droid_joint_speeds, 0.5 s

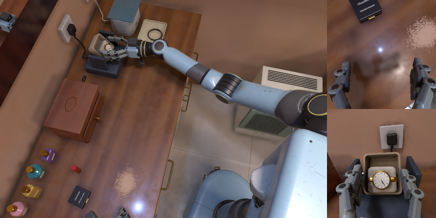R joints 49 16 45 86 -28 -73, 823 -345 124, 95 27 -12, 27 -96 -5, 71. L joints 18 15 119 28 -107 167, 490 248 57, 37 -21 -90, -46 -89 2, 104. Torso joints 352. Camera 323 168 1017, 17 -36 -92, -91 -42 0

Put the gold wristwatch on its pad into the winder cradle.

[-0.41, 0.11, 1.00, -1.29, -0.21, 1.58, 0.01, 0.00, 0.00, 0.00, 0.00, 0.00, 0.00, 0.00, 0.000]
